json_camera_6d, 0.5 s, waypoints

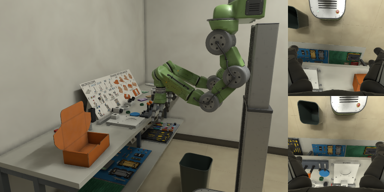R 172 54 1568, 2 97 25, -32 24 -92, 126, tips 18 -101 127, 18 100 130, -18 100 130, -18 -99 131. L 96 123 1306, 2 97 25, -33 25 -91, 126, tips 19 97 130, 18 -97 132, -18 -96 132, -18 96 132. Base. Camera 596, -2 -97 -25
{"right": {"position": [0.172, 0.054, 1.568], "rotation": [0.947, 0.064, -0.316, -0.321, 0.243, -0.915], "gripper": 0.126, "thumb": [0.018, -0.101, 0.127], "index": [0.018, 0.100, 0.130], "middle": [-0.018, 0.100, 0.130], "ring": [-0.018, -0.099, 0.131]}, "left": {"position": [0.096, 0.123, 1.306], "rotation": [0.945, 0.060, -0.322, -0.326, 0.248, -0.912], "gripper": 0.126, "thumb": [0.019, 0.097, 0.130], "index": [0.018, -0.097, 0.132], "middle": [-0.018, -0.096, 0.132], "ring": [-0.018, 0.096, 0.132]}, "base": [0.000, 0.000, 0.000]}

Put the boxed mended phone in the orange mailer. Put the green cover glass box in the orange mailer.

{"right": {"position": [0.172, 0.054, 1.568], "rotation": [0.947, 0.064, -0.316, -0.321, 0.244, -0.915], "gripper": 0.126, "thumb": [0.018, -0.100, 0.128], "index": [0.018, 0.102, 0.128], "middle": [-0.018, 0.102, 0.128], "ring": [-0.018, -0.101, 0.129]}, "left": {"position": [0.096, 0.123, 1.306], "rotation": [0.945, 0.060, -0.322, -0.326, 0.249, -0.912], "gripper": 0.126, "thumb": [0.019, 0.097, 0.130], "index": [0.018, -0.097, 0.132], "middle": [-0.018, -0.097, 0.132], "ring": [-0.018, 0.097, 0.132]}, "base": [-0.103, -0.111, -0.027]}
